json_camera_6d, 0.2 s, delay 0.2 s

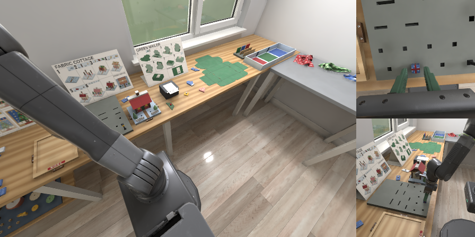R -455 103 728, -8 50 86, 84 -44 33, 35. Base. Camera 706, 0 -60 -80
{"arm": {"position": [-0.455, 0.103, 0.728], "rotation": [-0.541, -0.749, 0.383, 0.837, -0.437, 0.328], "gripper": 0.035}, "base": [0.000, 0.000, 0.000]}

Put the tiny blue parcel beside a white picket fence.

{"arm": {"position": [-0.455, 0.109, 0.737], "rotation": [-0.541, -0.749, 0.383, 0.837, -0.434, 0.333], "gripper": 0.035}, "base": [0.000, 0.000, 0.000]}
